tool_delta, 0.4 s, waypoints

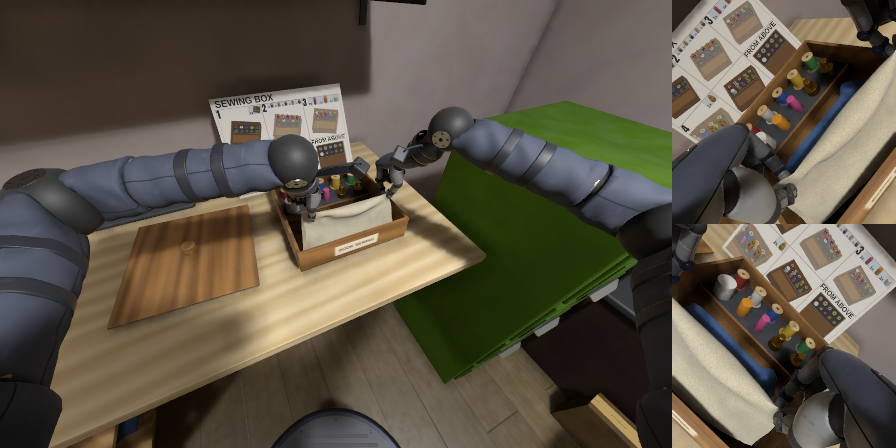R 128 375 483, 1 100 -2, -58 2 82, 0, tips 12 41 123, 18 52 124, 7 45 62, -10 43 56, -22 42 51. L -55 376 403, 0 100 -3, 9 -3 -100, 0, tips 15 -42 123, 16 -56 124, 7 -45 63, -10 -43 56, -22 -42 51. Base. Head 0 45. Camera 1303, 0 71 71, 100 0 0

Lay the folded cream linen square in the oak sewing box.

R492543540500500500500t505515494i501486494m500500500r500500500l501500500 L486458539500500500500t501486494i503514494m500500500r500500500l500500500 B500500500 E501500
